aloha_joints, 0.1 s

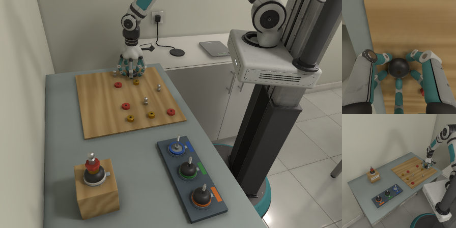R joints 8 48 99 0 34 -67, 600 -78 25, 0 0 -100, 52 85 0, 60, tips 0 -38 147, 37 -12 147, 23 30 147, -23 31 147, -37 -12 147. Torso joints 777. Base. Camera 410 992 668, -2 -77 -64, -100 -5 8
[0.146, 0.833, 1.720, 0.004, 0.587, -1.174, 0.38, 0.000, -0.038, 0.147, 0.037, -0.012, 0.147, 0.023, 0.030, 0.147, -0.023, 0.031, 0.147, -0.037, -0.012, 0.147, 0.777, 0.000, 0.000, 0.000]

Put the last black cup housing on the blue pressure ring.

[0.147, 0.835, 1.719, 0.004, 0.585, -1.175, 0.32, 0.000, -0.033, 0.147, 0.032, -0.011, 0.147, 0.019, 0.026, 0.147, -0.020, 0.027, 0.147, -0.032, -0.011, 0.147, 0.777, 0.000, 0.000, 0.000]
